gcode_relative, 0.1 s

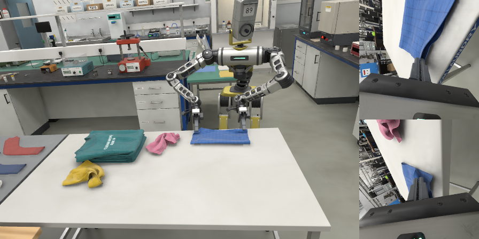R 516 -223 824, 79 17 -59, -58 -13 -81, 2. L 468 57 825, 80 17 -58, -56 -13 -82, 2. Base. Camera 1900 124 1571, -86 -28 -42, -27 96 -8

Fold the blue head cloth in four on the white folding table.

T1 G91 G1 X0.1 Y-0.6 Z0.5 A0.0 B0.0 C0.2 S12.3
T2 G91 G1 X-0.4 Y0.1 Z0.4 A-0.1 B0.1 C0.0 S11.8
